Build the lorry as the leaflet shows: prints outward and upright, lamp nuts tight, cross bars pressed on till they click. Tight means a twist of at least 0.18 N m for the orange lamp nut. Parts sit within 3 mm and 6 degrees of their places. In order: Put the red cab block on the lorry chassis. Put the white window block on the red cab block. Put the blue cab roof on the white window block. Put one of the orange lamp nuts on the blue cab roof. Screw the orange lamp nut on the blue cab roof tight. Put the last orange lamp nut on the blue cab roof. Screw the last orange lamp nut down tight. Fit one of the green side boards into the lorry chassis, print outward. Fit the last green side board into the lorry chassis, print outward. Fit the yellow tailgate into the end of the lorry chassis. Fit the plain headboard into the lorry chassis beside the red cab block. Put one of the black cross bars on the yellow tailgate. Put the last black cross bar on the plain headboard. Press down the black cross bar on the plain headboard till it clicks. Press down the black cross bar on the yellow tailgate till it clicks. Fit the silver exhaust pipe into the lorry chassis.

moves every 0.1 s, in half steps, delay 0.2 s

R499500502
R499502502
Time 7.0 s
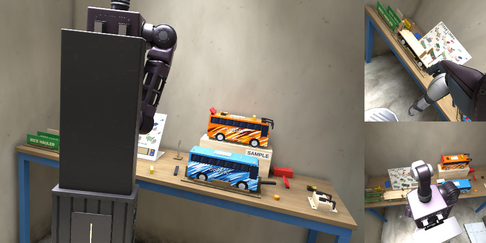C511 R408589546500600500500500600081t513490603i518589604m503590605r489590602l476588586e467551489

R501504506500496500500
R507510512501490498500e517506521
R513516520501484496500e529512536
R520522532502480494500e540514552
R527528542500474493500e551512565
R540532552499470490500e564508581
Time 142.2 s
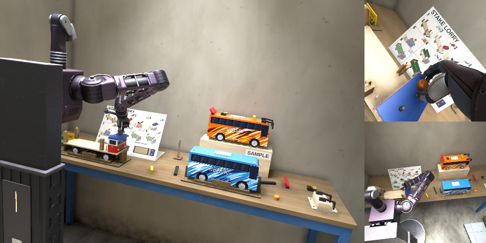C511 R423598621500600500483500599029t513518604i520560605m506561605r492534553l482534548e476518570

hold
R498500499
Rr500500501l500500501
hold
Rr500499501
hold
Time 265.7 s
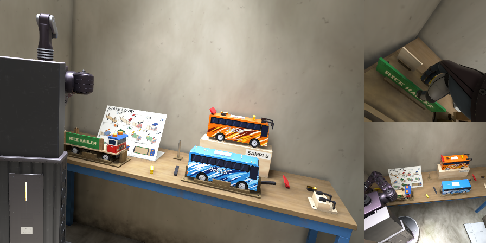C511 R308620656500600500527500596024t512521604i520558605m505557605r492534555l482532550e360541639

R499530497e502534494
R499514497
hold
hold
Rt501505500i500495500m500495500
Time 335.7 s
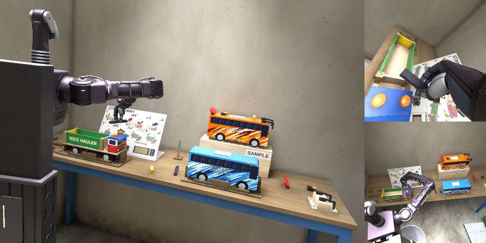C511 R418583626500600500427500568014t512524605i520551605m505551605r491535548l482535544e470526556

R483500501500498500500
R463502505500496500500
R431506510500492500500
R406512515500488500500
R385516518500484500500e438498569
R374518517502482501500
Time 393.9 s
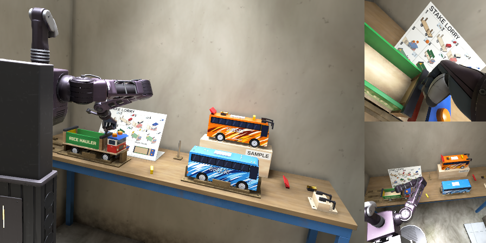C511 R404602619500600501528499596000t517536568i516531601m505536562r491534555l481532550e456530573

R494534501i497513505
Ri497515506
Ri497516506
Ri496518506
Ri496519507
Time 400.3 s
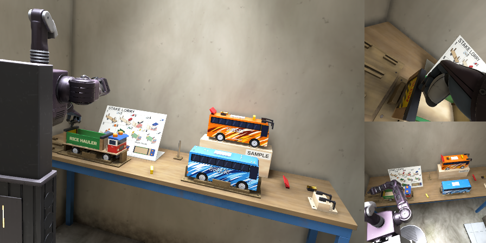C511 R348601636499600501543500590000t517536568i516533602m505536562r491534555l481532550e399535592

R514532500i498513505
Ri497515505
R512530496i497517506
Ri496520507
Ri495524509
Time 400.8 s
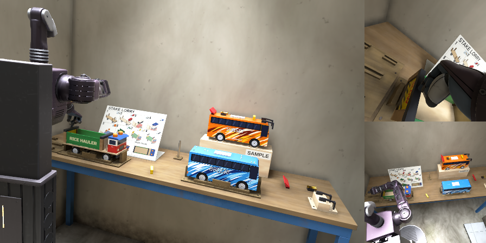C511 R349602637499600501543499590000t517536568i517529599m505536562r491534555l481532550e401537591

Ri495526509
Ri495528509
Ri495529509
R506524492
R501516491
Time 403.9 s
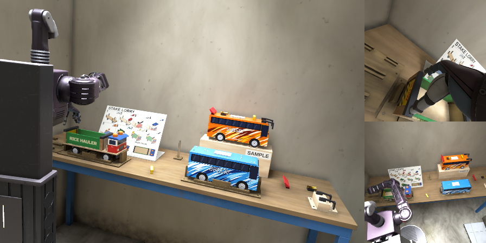C511 R346596635500600500543500590081t513490603i520585605m505590606r491534555l482532550e397529591

R514496497t500509501i500497500m500494499
R533492498t500511501i500490500m500488499
R568484499t500512501e557460501
R597480499t500512500m500488500e570432496
R620476500t500512500i500494499m500488500e591430488
R627478500t500513500i500490500m500488501e608454482
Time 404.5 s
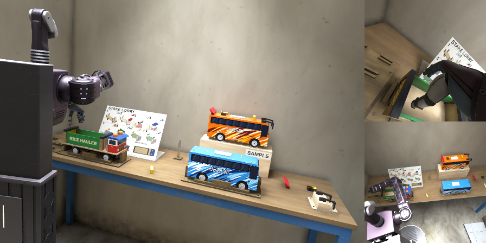C511 R361593635500600500543500590058t513505605i520575606m505576605r491534555l482532550e407521591

R631478500t500511500i500489500m500488500e615470475
R631480500t500504500i500490500m500495500e613476467
R630482502t500503500i500495500m500495500
R629482504t500499500i500499500m500499500
R630486502t500508499i500496499m500495499r500500499l500501499
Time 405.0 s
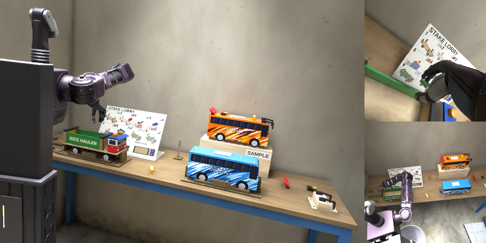C511 R395588635500600500543500590034t513516605i520562606m505563605r491534555l482532550e434513584

R630488502t500502500i500499500m500498500r500501500
R625490503500498500500t501509498i500494499m500495499r500500499e595522436
R619490504t500498500i500501500m500501500r500500501
R606494503t500498500l500500501
R584494503
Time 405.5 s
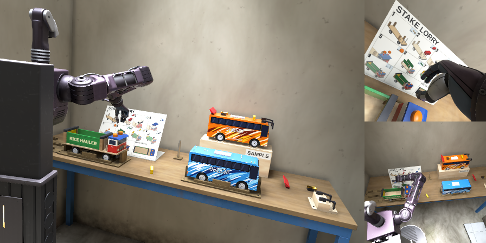C511 R427585636500600500542500591025t513521604i520559605m505559605r492534555l482533550e458516569

R555496503
R533498500
R514498500
hold
R498498499
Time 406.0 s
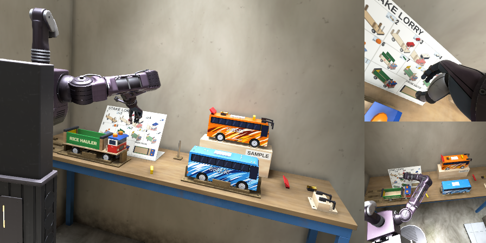C511 R438585636500600500542500591030t513518604i520561605m505561605r492534556l482533550e465518562

hold
hold
hold
hold
R496498499
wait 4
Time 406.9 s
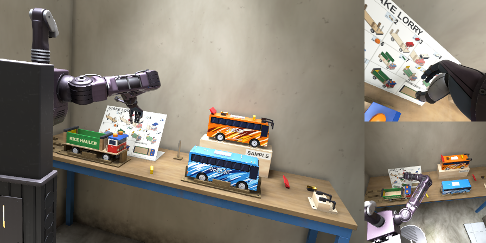C511 R438585637500600500542500591030t513518604i520561605m505561605r492534556l482533550e465517562

B499496503
B496488508
B493479514
B490470519
B488463524
B486455529
B484450533
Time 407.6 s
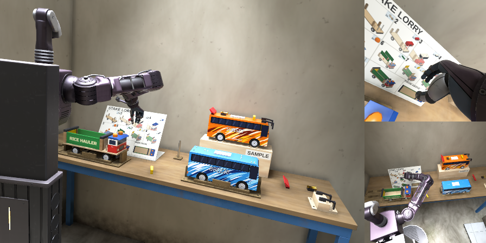C511 R442585636500600500537500593030t513518604i520561605m505561605r492534556l482533550e473518563

B482445536
B481440539
B481437541
B481435542
R498500499 B481435542
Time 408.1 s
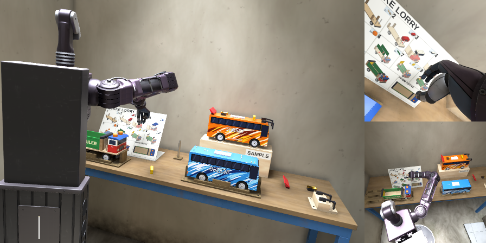C511 R452585635500600500525500597030t513518604i520561605m505561605r492534556l482533550e492518567

B480436542
B481438541
B482441539
B483446535
B484451532
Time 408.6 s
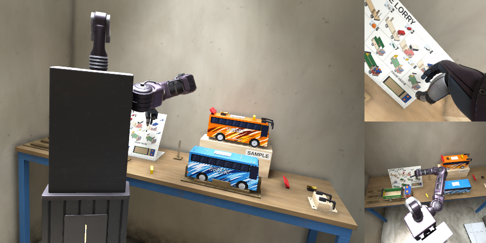C511 R462585636500600500512500599030t513518604i520561605m505561605r492534556l482533550e512517574

B487458528
B489465523
B491473518
B493481512
B497490506
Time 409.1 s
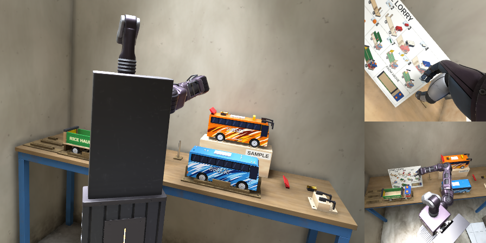C511 R470585637500600500501500600030t513518604i520561605m505561605r492534556l482533550e525517581

hold
hold
hold
hold
hold
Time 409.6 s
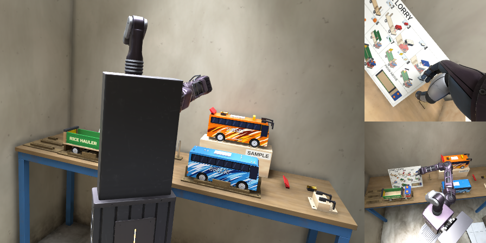C511 R471585638500600500500500600030t513518604i520561605m505561605r492534556l482533550e527517582

hold
hold
R499498497
R511500502e512512496
R529504507e524524492
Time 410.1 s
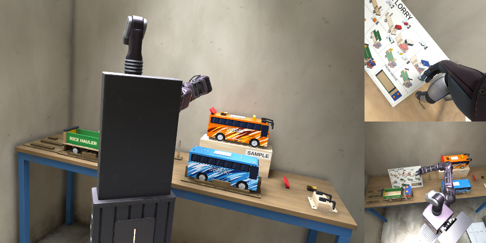C511 R471585638500600500500500600030t513518604i520561605m505561605r492534556l482533550e527518582

R558514517500502500500e540526483
R583520526e547520476
R600530537500504500500e545522475
R604534542e539524478
R601538547e528526483
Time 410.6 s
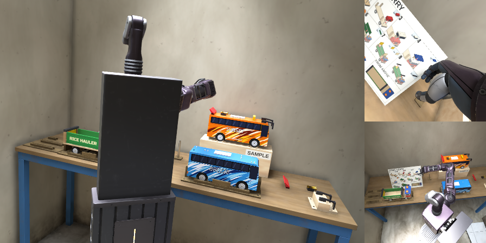C511 R487589643500600500501500600030t513518604i520561605m505561605r492534556l482533550e536523577

R592538549e517528489
R573542541503500499500e507532497
R551540529503498499500
R524534514
R507526504
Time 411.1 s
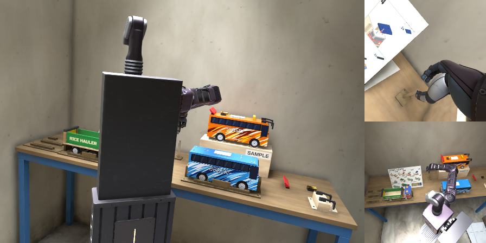C511 R507598653500600500502500600030t513518604i520561605m505561605r492534556l482533550e539530575

R497514498
hold
hold
R499498497
hold
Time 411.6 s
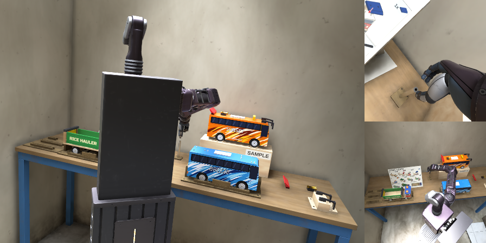C511 R509603654500600500501500600030t513518604i520561605m505561605r492534556l482533550e538532576

hold
R498510496
R499524494
R499542494
R499548494
R498542496
R499528497
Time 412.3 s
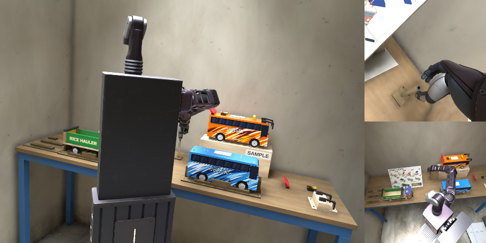C511 R509609654500600500501500600030t513518604i520561605m505561605r492534556l482533550e537535577

hold
hold
R497498498
Rt500504500i500496500m500496500
hold
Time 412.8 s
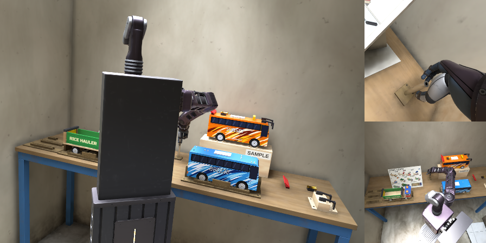C511 R509614654500600500501500600030t513518604i520561605m505561605r492534556l482533550e536537578

Rt500504500i500496500m500496500
Rt500504500i500496500m500496500
Ri500496500m500496500
Rt500503500i500496500m500496500
Rt500503500i500495500m500496500
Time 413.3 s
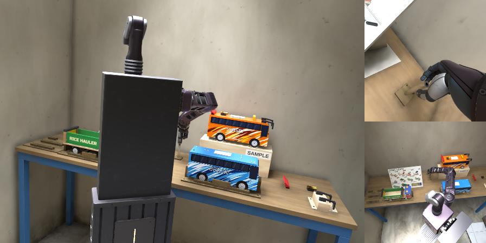C511 R509614654500600500501500600019t513524604i520555605m505555605r492534556l482533550e536537578

Rt500503500i500495500m500496500
Rt500503500i500495500m500496500
Rt500504500i500495500m500496500
Ri500495500m500496500
Rt500499500m500498500
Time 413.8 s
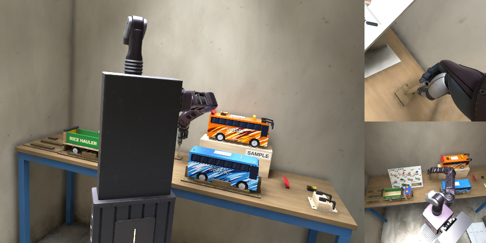C511 R509614654500600500501500600009t513527604i520548606m505549605r492534556l482533550e536537578

Rt500504499i500498499m500499499r500500499l501500499
Rt500508497i499498498m500498498r500500497l501500498
hold
Rt501509498i499497499m500497499l500500498
Rt501507498i499496499m500496499r500500498l500500498
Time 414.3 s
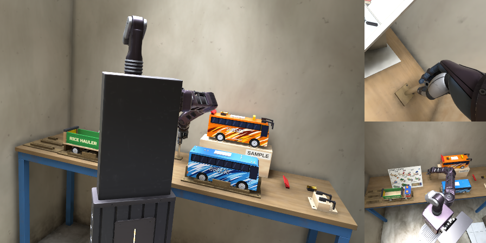C511 R509614654500600500501500600006t513529604i520547605m505549605r492534553l482533549e536537578

Ri499495499r500500498
Rr500500498l501500498
R499496497
R499484497r500500498l500500498
R499468497
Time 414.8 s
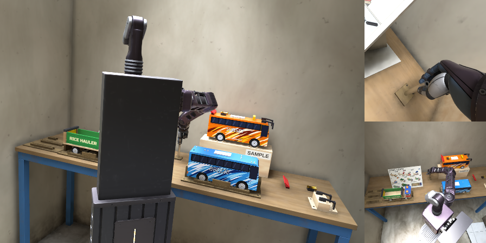C511 R509614654500600500501500600006t513529604i520547606m505548605r492533551l482533546e536537578

R498450496
R494438494499502502500e514468493
R473430482r500501499l500501499
R448430466500500500500
R422434448
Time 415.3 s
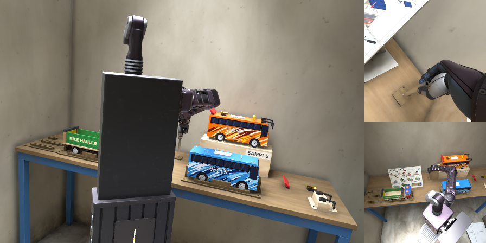C511 R506600652499600500502500600006t513529604i520547606m505548605r492534549l482534544e539531576

R405440440501500498500
R395446433r500501499e485472509
R390450435
R389450436500500500500
R389450439500500500500
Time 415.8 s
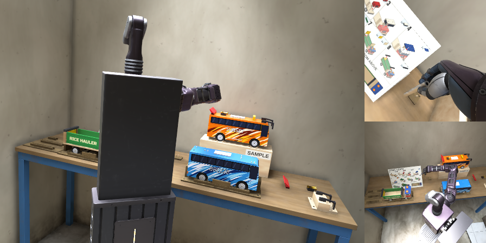C511 R482586637500600501502499600006t513529604i520547606m505548605r492535548l482534544e537524576

R388448441501500498500e437466530
R387448442503500499500e418444530
R387446442504500498500e404420523
R389444443506500499500e392406511
R390442445507500497500e382402497
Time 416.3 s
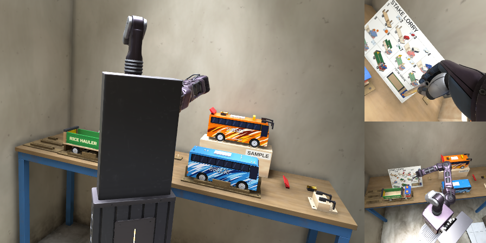C511 R456575625501600503502497600006t513529604i520547606m505548605r492535548l482534544e519513584

R392442446509500497500e378406482
R392440443512500496500e372410466
R392444443515500495500e370418450
R388458441518500495500e364438444
R387482440520498494500e365472450
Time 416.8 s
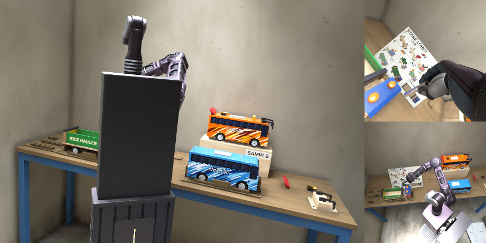C511 R426559611504599514502486599006t513529604i520547606m505548605r492535548l482534544e488489578

R398528447519498496500
R419572459517498497500e396564498
R448606473511500498500e418590515
R469616485506500499500
R487606491
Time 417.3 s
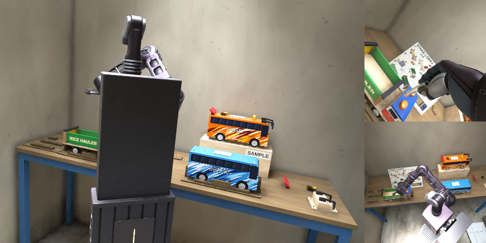C511 R406573601508596527501473596006t513529604i520547606m505548605r492535548l482534544e459496573

R494584494503498499500
R499558494
R499536497
R499516497
R501504498
